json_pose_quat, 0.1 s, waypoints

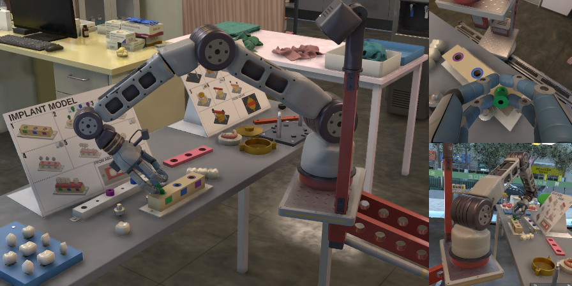R 703 323 78, -66 -26 -70, -37 93 0, 0, tips 18 -7 143, 18 5 142, -18 17 146, -18 -17 146. Base. Camera 82 1785 826, 28 -88 -37, -95 -30 0
{"arm": {"position": [0.703, 0.323, 0.078], "rotation": [0.381, 0.172, -0.906, 0.074], "gripper": 0.000, "thumb": [0.018, -0.007, 0.143], "index": [0.018, 0.005, 0.142], "middle": [-0.018, 0.017, 0.146], "ring": [-0.018, -0.017, 0.146]}, "base": [0.000, 0.000, 0.000]}

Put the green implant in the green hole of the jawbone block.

{"arm": {"position": [0.703, 0.323, 0.085], "rotation": [0.377, 0.171, -0.907, 0.076], "thumb": [0.018, 0.002, 0.138], "index": [0.018, -0.008, 0.134], "middle": [-0.018, -0.009, 0.134], "ring": [-0.018, 0.009, 0.134]}}
